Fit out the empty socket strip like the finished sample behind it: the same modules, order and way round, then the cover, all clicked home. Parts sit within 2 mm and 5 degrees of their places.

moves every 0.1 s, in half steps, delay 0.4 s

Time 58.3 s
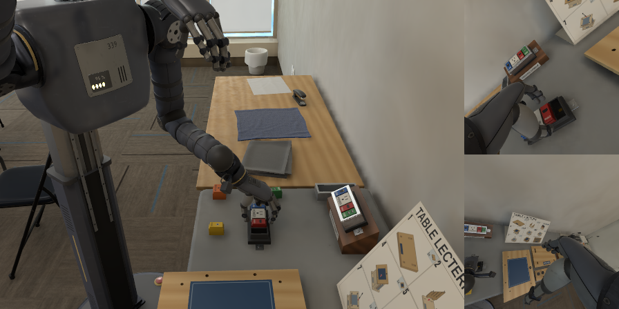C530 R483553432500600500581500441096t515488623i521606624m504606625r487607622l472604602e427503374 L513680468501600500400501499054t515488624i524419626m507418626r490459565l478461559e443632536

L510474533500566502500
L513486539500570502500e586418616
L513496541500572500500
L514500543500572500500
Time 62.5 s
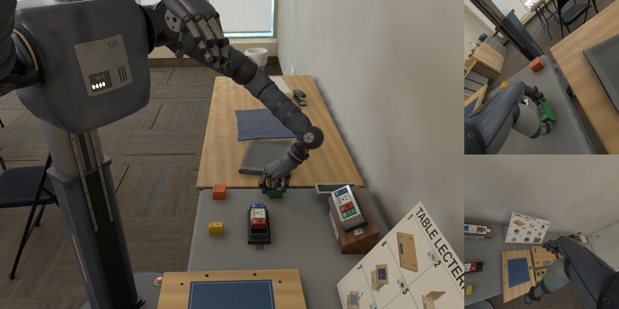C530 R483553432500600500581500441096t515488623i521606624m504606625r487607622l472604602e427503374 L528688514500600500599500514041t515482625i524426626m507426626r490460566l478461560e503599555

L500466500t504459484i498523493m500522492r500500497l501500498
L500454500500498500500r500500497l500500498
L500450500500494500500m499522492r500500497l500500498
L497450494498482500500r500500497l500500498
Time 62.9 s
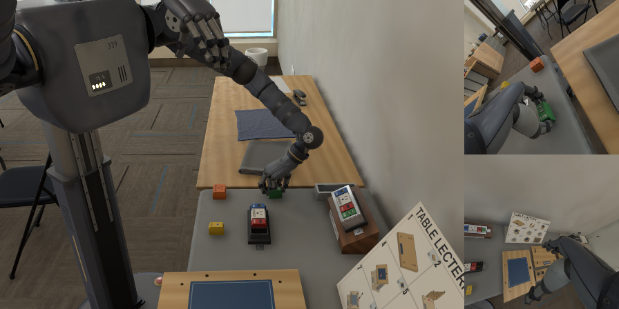C530 R483553432500600500581500441096t515488623i521606624m504606625r487607622l472604602e427503374 L528688514500600500599499514038t515479624i524426626m506426625r490460563l479461557e503599555

L496456486498468502500
L493470475500452502500i497522494r500499498l500499498
L490484467500440500500e489476528
L489492463500434500500
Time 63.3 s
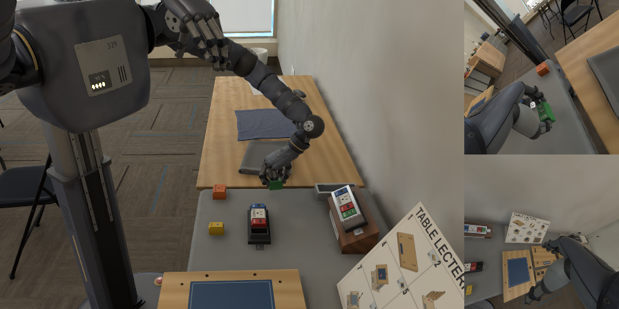C530 R483553432500600500581500441096t515488623i521606624m504606625r487607622l472604602e427503374 L528678513501600500598499518038t515480624i524427625m507426625r490460560l479460555e503594560

L489496461500432500500r499499499l500499499
L489500459498432500500
L489500459498434498500
L489500459500434498500r500499499l500499499
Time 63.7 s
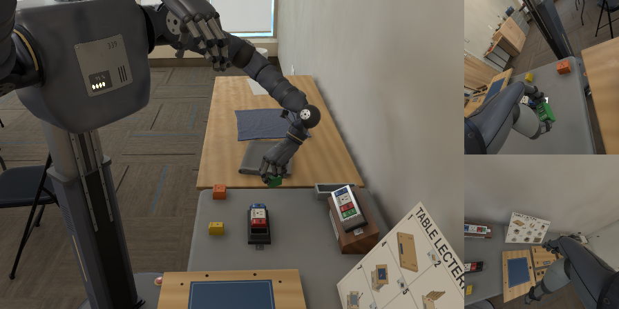C530 R483553432500600500581500441096t515488623i521606624m504606625r487607622l472604602e427503374 L526672506500600501581500559038t515480624i523427625m506427625r491459558l479460552e500587567

L489500461500432500500
L489500463500436500500
L489500465500440498500
L489498465498444498500
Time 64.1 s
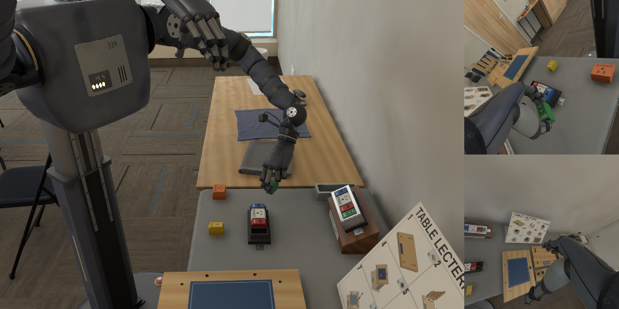C530 R483553433500600500581500441096t515488623i521606624m504606625r487607622l472604602e427503374 L524672498500600501542499591038t515480624i523427625m506427625r490458557l478458552e497583572

L488498467498448500500e481518507
L488498467498448500500e459548507
L489500465500442500500e434578502
L491500463500438500500e412602489
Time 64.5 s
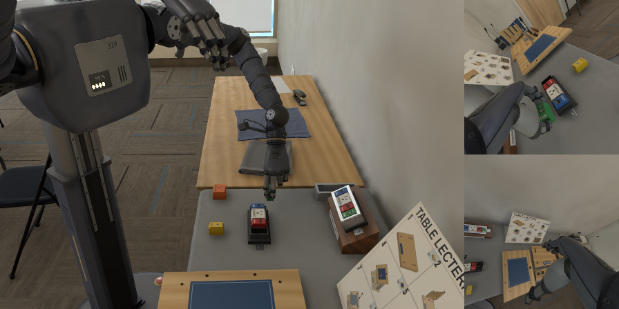C530 R483553432500600500581500441096t515488623i521606624m504606625r487607622l472604602e427503374 L522672491501600501503499600038t515480624i523427625m506427625r490458556l478458551e497580574

L493500463500434498500e395618471
L491500463502430498500
L491498461502430500500
L491498459500430500500
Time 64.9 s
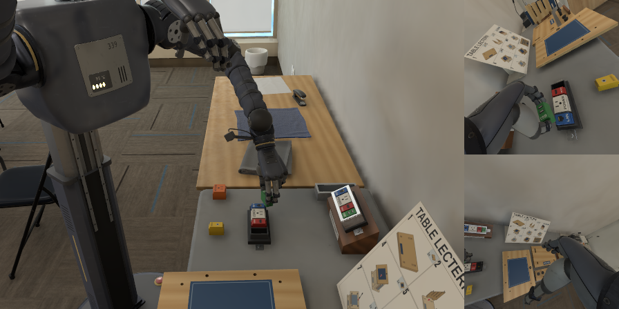C530 R483553433500600500581500441096t515488623i521606624m504606625r487607622l472604602e427503374 L519672483500600500463500593038t515480624i523427625m506427625r490458556l478458551e488590575

L491500459500432500500
L488500457502434500500
L486500457502436500500
L486502457502442500500e460538396
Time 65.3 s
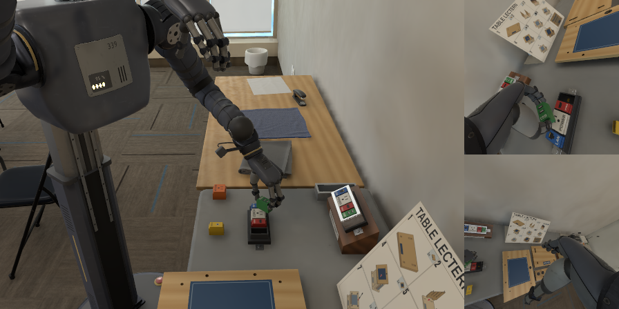C530 R483553433500600500581500441096t515488623i521606624m504606625r487607622l472604602e427503374 L517671475500600499422500562038t515480624i523427625m506427625r490458556l478458551e465615565

L489514463502458500500e496520434
L494526472502474500500e516510466
L498526486500488500500e512504486
L499520496500496500500e504500498
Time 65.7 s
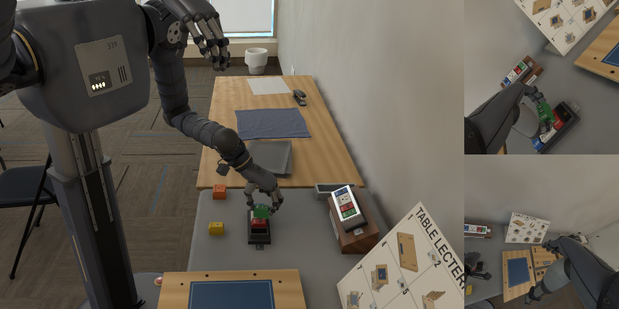C530 R483553432500600500581500441096t515488623i521606624m504606625r487607622l472604602e427503374 L514671466500600499401500517038t515480624i523427625m506427625r490458556l478458551e447631542

L498512500
hold
L500500498
hold
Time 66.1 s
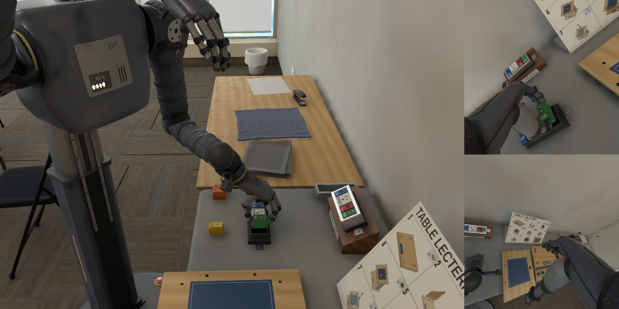C530 R483553432500600500581500441096t515488623i521606624m504606625r487607622l472604602e427503374 L513676462500600500400500500038t515480624i523427625m506427625r490458556l478458551e448634532

hold
hold
hold
L498504498e507500505
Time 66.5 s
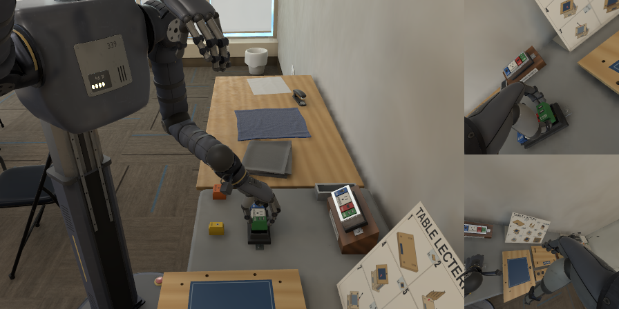C530 R483553432500600500581500441096t515488623i521606624m504606625r487607622l472604602e427503374 L513677461500600500400500499038t515480624i523427625m506427625r490458556l478458551e448633532

L498510498e511500509
L500514500e509500505
L500516498e502500502
L498518500
L498520500
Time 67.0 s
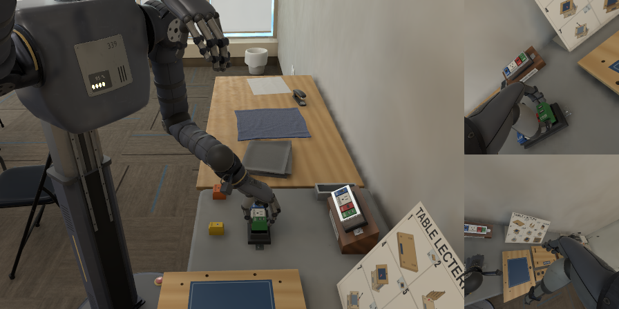C530 R483553432500600500581500441096t515488623i521606624m504606625r487607622l472604602e427503374 L513677461500600500400500499038t515480624i523427625m506427625r490458556l478458551e448633532

L500520500
L500522500
L500516500
L500512500500500500500
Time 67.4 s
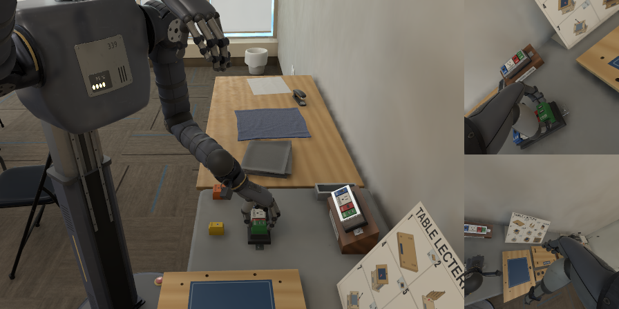C530 R483553432500600500581500441096t515488623i521606624m504606625r487607622l472604602e427503374 L513681461500600500400500500038t515480624i523427625m506427625r490458556l478458551e449633533

L500508502
L500502502
L500500500
L500498500
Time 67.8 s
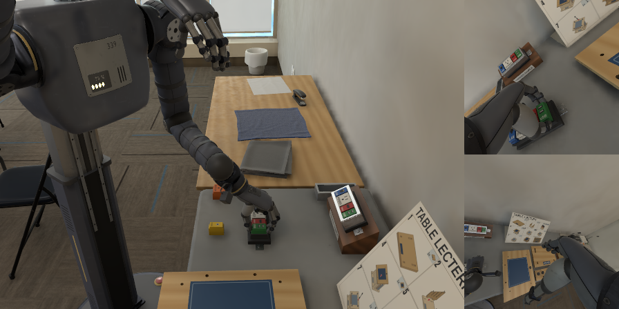C530 R482553433500600500581500441096t515488623i521606624m504606625r487607622l472604602e427503374 L513684461500600500400500499038t515480624i523427625m506427625r490458556l478458551e449633533

hold
hold
Lt501477494i499511498m500511497
Lt500501500i500501500m500501500
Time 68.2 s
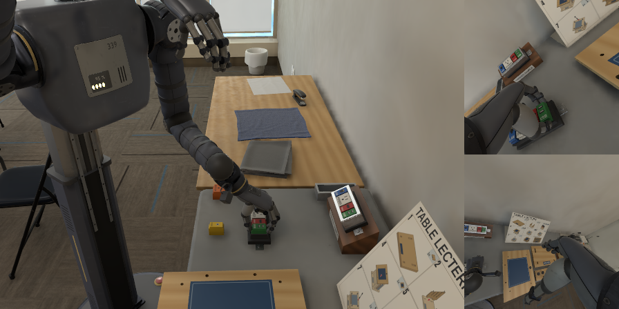C530 R483553432500600500581500441096t515488623i521606624m504606625r487607622l472604602e427503374 L513684461500600500400500499038t515480624i523427625m506427625r490458556l478458551e449634533

Lt500502500i500499500m500499500
Lt500502500i500497500m500497500
Lt500502500i500496500m500496500
Lt500505500i500495500m500495500r500501502l500501501
Lt500504500i500497500m500497500r500503503l501502505
Lt500501500i500500499m500499500r500501506l500501503
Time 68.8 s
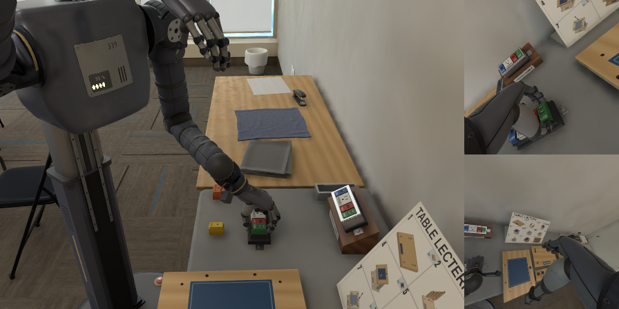C530 R483553432500600500581500441096t515488623i521606624m504606625r487607622l472604602e427503374 L513683461500600500400500499043t515483624i524425626m506425625r490458556l478458551e449633533

L500488502i500501500m500501500r500501504l501502505
L500466502r500500503l500501504
L500464502t500491500i500508500m500508500r500500505l501501505
L500482502t500488500i500512500m500512500
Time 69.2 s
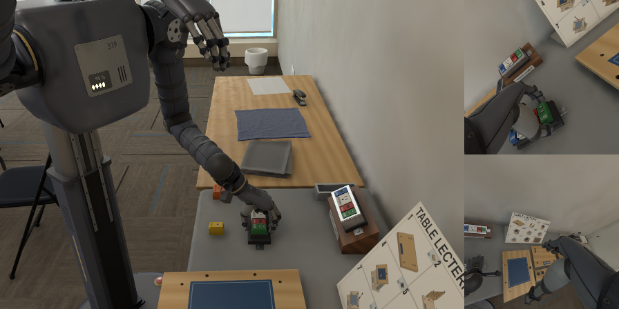C530 R483553432500600500581500441096t515488623i521606624m504606625r487607622l472604602e427503374 L513683461500600500400500499051t514487624i524421625m506421625r490460559l478459554e449633533

L500496500t500488500i500512500m500512500
Lt500489500i500510500m500511500
Lt500496500i500505500m500505500
Lt500496500i500504500m500504500
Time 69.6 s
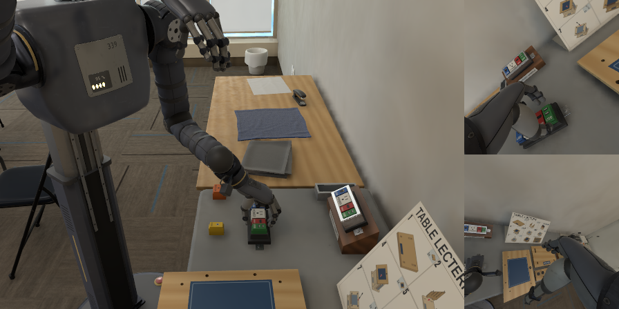C530 R483553432500600500581500441096t515488623i521606624m504606625r487607622l472604602e427503374 L513678462500600500400500499042t515482625i524426625m506425625r490460564l479461559e449633533

L498500500t501497499m500502499l500500499
Lt502486496i499507498m500507497r500500498l500500498
L500502500t500496499i500502499m500502499r500500499l500500499
L500508500t501491498i499505499m500504499r500500498l500500499
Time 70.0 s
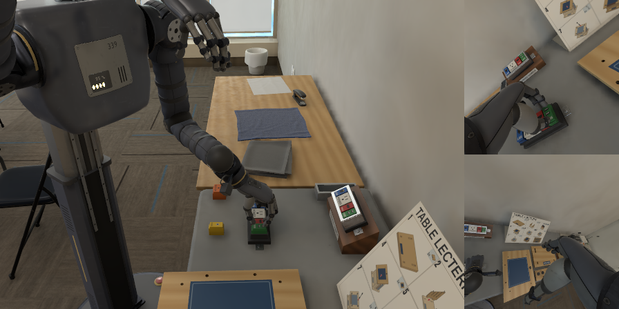C530 R483553432500600500581500441096t515488623i521606624m504606625r487607622l472604602e427503374 L513678462500600500400500499019t515471625i524437625m506437625r490460566l479461560e449633533

L500514502t499506502i501496501m500496502r500500501l500500501
L501516506
L501518508
L499526508t499506501
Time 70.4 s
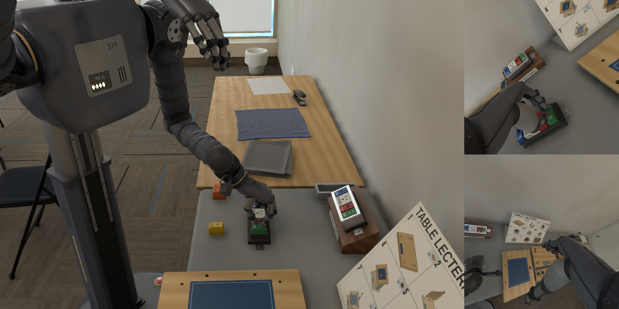C530 R483553432500600500581500441096t515488623i521606624m504606625r487607622l472604602e427503374 L513678462500600500400500500006t516462623i523442624m506442624r490460565l479461559e449633533

L497532508t499507502i501495502
L499532506t498508502m500497501e503498508
L497534506
Lt498509503i501494502
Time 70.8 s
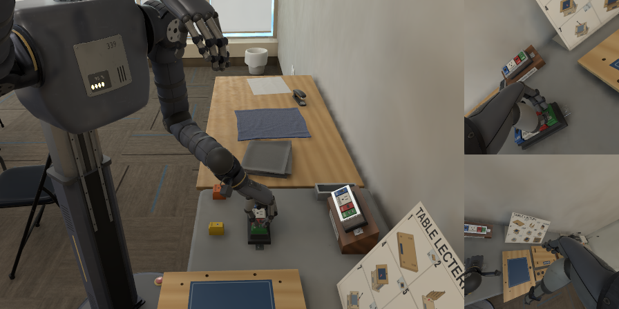C530 R482553432500600500581500441096t515488623i521606624m504606625r487607622l472604602e427503374 L513680462501600499400501500008t516463623i524441624m506440625r490460566l479461560e449633534

Lt498510503m500497502
Lt498511503m500497502
Lt498512503i501493502m501497502
L499526506t498522502i501483501m501487501
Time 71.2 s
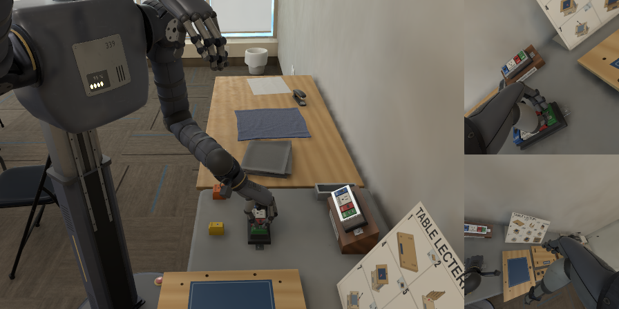C530 R482553433500600500581500441096t515488623i521606624m504606625r487607622l472604602e427503374 L513680462502600498400502499008t516463623i523441625m506439625r490460566l479461560e449633534

L499514504t498532501i501474500m501478501
L498504500t498536501i500472500m500476501
L494498497t498533500i500490500m500489500
L497492494t500505499i500504500m499502499
Lt501489500i500509500m500507499
Lt501485501
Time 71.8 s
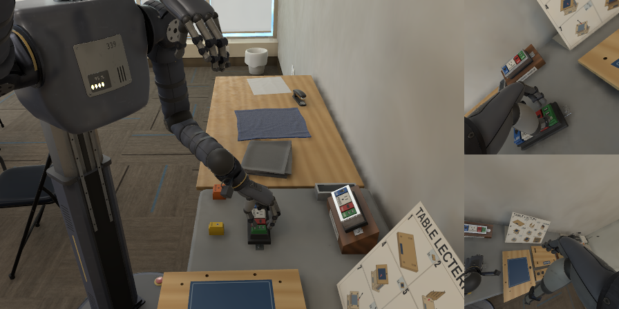C530 R482553432500600500581500441096t515488623i521606624m504606625r487607622l472604602e427503374 L514680462501600499400501499039t515477624i524422626m507424626r490460566l479461560e449633534

Lt501489500
L502504500i500501500
L500506500
L500508500
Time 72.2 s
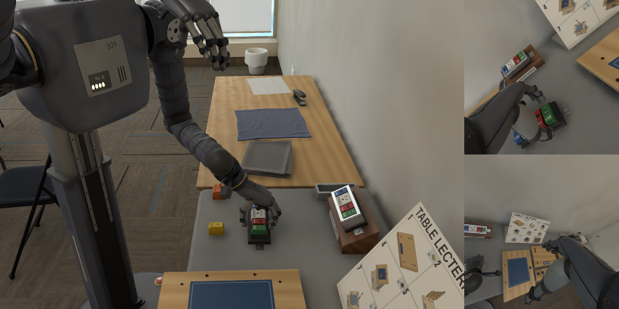C530 R482553432500600500581500441096t515488623i521606624m504606625r487607622l472604602e427503374 L513680461500600500400500499053t515490624i524422625m506422625r490460566l479461560e449633533

L498512500
L500512500
hold
hold
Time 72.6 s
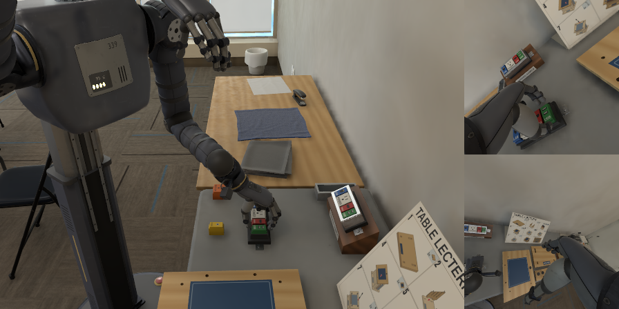C530 R483553432500600500581500441096t515488623i521606624m504606625r487607622l472604602e427503374 L513681461500600500400500500044t515482624i524423625m507423625r490460566l479461560e449633533

Lt500497500i500504500m500503500
Lt500496500i500505500m500504500
Lm500504500
Lt500501500i499500500m500504500
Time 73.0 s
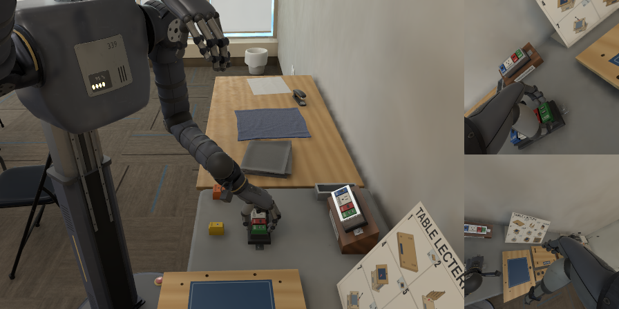C530 R483553432500600500581500441096t515488623i521606624m504606625r487607622l472604602e427503374 L513683462500600500400500499044t515482624i524424625m507423625r490460566l479461560e449633533

Lt500494499i499503499m499502499r500500499l500500499
Lt500493499r500500498l500500498
Lt500492499i500504500m500502500
L500498500r500499498l501500498
L500494500m500503500
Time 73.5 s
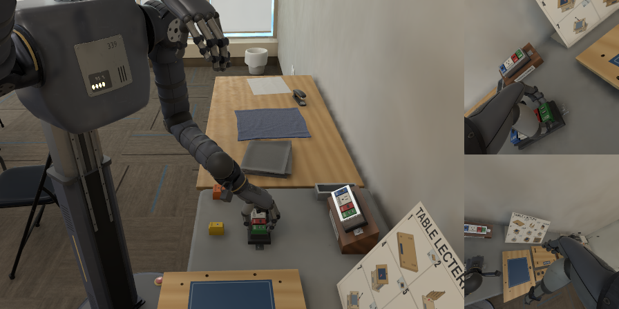C530 R483553432500600500581500441096t515488623i521606624m504606625r487607622l472604602e427503374 L513683461500600500400500499038t515480624i523427625m507428625r490460566l478461559e449633533

Lt500492499i500505499m500504499r500499498
L500496500t501490499i500506499m500505499l500500499
Lt501489498i500506499m500505499r500500498
Lt501488498i499507499m500506499l500499498
Lt501487497i499508498m500507498r500500498
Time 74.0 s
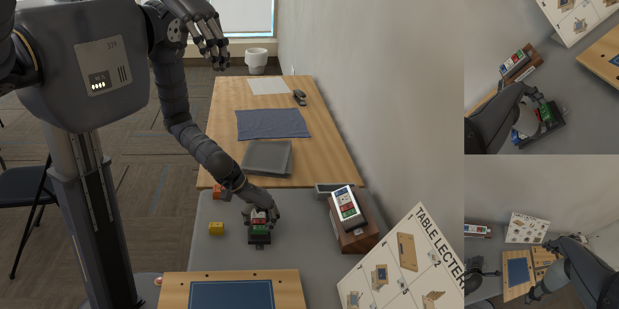C530 R483553432500600500581500441096t515488623i521606624m504606625r487607622l472604602e427503374 L513682461500600500400500500035t515478624i523428626m506428625r490459563l479461557e449633533

Lt501490498i499507499m500506499
Lt500495499i500504499m500503499
Lt500498500i500501500m500501500r500500501
Lt500501500i500499500m500499500l500500501
Lt500502500i500497500m500497500
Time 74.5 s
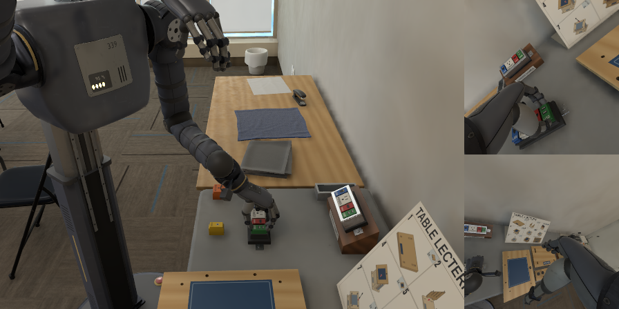C530 R483553432500600500581500441096t515488623i521606624m504606625r487607622l472604602e427503374 L513682461500600500400500499032t515477624i524430625m507430625r490459561l479460555e449633533

Lt500503500i500496500m500496500
Lt500504500i500495500m500495500
Lt500505500i500496500r500500502l500500501
Lt500503500l500501503
hold
Lr500500502l501501503
Lt500503500i500497500m500497500
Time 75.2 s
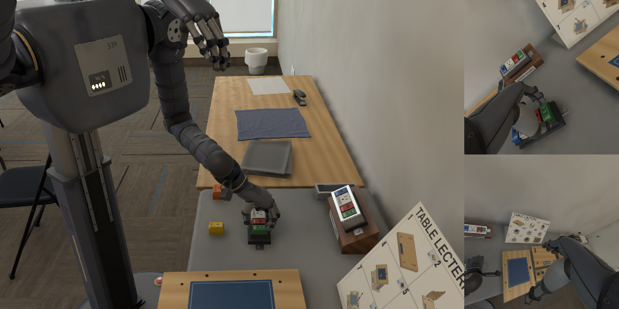C530 R483553432500600500581500441096t515488623i521606624m504606625r487607622l472604602e427503374 L513682461500600500400500499040t515480624i524425626m507425626r490459561l478460556e449633533

L500494500t500506500i500495500m499494500r500500502
L500488502t500505500
L502472504500498500500r500501501
L509458511500494500500t500503500i500497500m500497500
